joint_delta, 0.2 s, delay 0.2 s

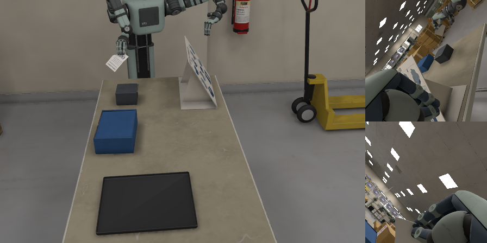R joints 133 16 6 107 41 71 21, 638 -357 222, 80 -34 -49, 46 -18 87, 0, tips 13 33 104, 19 42 105, 3 42 103, -10 38 102. L joints 135 63 46 98 21 -38 -90, 529 228 216, 17 -33 -93, -44 82 -37, 0, tips 12 -35 104, 18 -42 105, 3 -41 105, -10 -42 102. Torso joints 718. Base. Camera 2635 -943 975, -78 37 -50, 43 90 -1

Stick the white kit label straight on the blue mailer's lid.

R499501503499503500499500t500511496i498492496m500499499r500499499 L499499500498499498499500t501496499i500500500m500500500r500500500 B472386591
